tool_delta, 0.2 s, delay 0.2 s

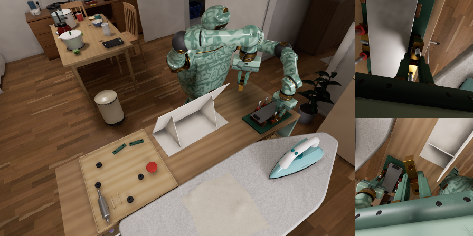R 263 559 757, -1 100 0, -95 0 31, 18. L 511 808 782, 0 100 0, 52 0 -85, 18. Base. Camera 889, -5 72 69, 100 6 0

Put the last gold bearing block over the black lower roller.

R500500499500500500482 L500500489500500499515 B500500500
